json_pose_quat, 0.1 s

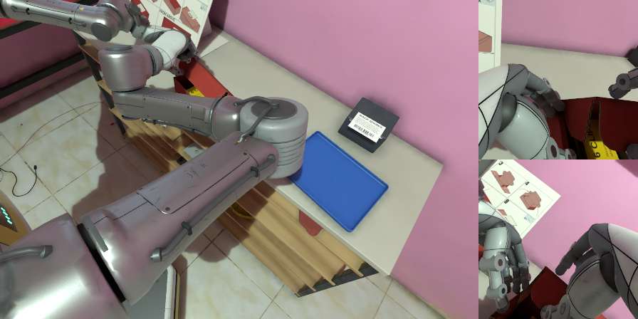R 618 127 898, 53 9 -84, 83 14 54, 28, tips 13 20 134, 17 82 136, 6 47 80, -11 44 71. L 653 170 831, -12 -76 -63, -99 5 13, 53, tips 13 -16 134, 25 -86 135, 7 -86 135, -12 -86 131. Base. Camera 230 -359 1372, 45 30 -84, 66 -75 9
{"right": {"position": [0.618, 0.127, 0.898], "rotation": [0.181, 0.621, 0.732, 0.215], "gripper": 0.028, "thumb": [0.013, 0.020, 0.134], "index": [0.017, 0.082, 0.136], "middle": [0.006, 0.047, 0.080], "ring": [-0.011, 0.044, 0.071]}, "left": {"position": [0.653, 0.170, 0.831], "rotation": [0.348, 0.643, -0.636, 0.248], "gripper": 0.053, "thumb": [0.013, -0.016, 0.134], "index": [0.025, -0.086, 0.135], "middle": [0.007, -0.086, 0.135], "ring": [-0.012, -0.086, 0.131]}, "base": [0.000, 0.000, 0.000]}

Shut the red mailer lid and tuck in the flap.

{"right": {"position": [0.619, 0.127, 0.896], "rotation": [0.184, 0.620, 0.732, 0.216], "thumb": [0.013, 0.020, 0.133], "index": [0.017, 0.081, 0.135], "middle": [0.007, 0.047, 0.080], "ring": [-0.011, 0.043, 0.071]}, "left": {"position": [0.652, 0.169, 0.820], "rotation": [0.344, 0.643, -0.638, 0.247], "gripper": 0.058, "thumb": [0.013, -0.014, 0.134], "index": [0.024, -0.090, 0.136]}}
